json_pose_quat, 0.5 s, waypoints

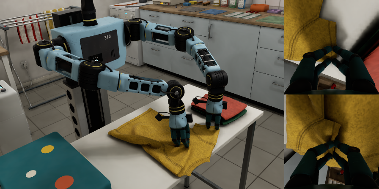R 596 21 27, 22 -4 -97, -47 87 -14, 0, tips 18 0 129, 19 10 133, -19 7 134, -19 -6 131. L 599 215 16, 0 -1 -100, -48 88 -1, 0, tips 19 9 130, 19 -7 130, -19 -8 131, -19 8 130. Base. Camera 1143 -603 688, -69 55 -47, 65 76 -6
{"right": {"position": [0.596, 0.021, 0.027], "rotation": [0.103, -0.249, 0.962, -0.046], "gripper": 0.000, "thumb": [0.018, 0.000, 0.129], "index": [0.019, 0.010, 0.133], "middle": [-0.019, 0.007, 0.134], "ring": [-0.019, -0.006, 0.131]}, "left": {"position": [0.599, 0.215, 0.016], "rotation": [0.001, 0.250, -0.968, 0.003], "gripper": 0.000, "thumb": [0.019, 0.009, 0.130], "index": [0.019, -0.007, 0.130], "middle": [-0.019, -0.008, 0.131], "ring": [-0.019, 0.008, 0.130]}, "base": [0.000, 0.000, 0.000]}

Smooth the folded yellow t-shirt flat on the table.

{"right": {"position": [0.592, 0.026, 0.029], "rotation": [0.103, -0.250, 0.962, -0.046], "gripper": 0.029, "thumb": [0.019, -0.025, 0.131], "index": [0.019, 0.024, 0.131], "middle": [-0.019, 0.024, 0.131], "ring": [-0.019, -0.025, 0.131]}, "left": {"position": [0.600, 0.215, 0.017], "rotation": [0.000, 0.253, -0.968, 0.003]}, "base": [-0.001, 0.000, 0.000]}
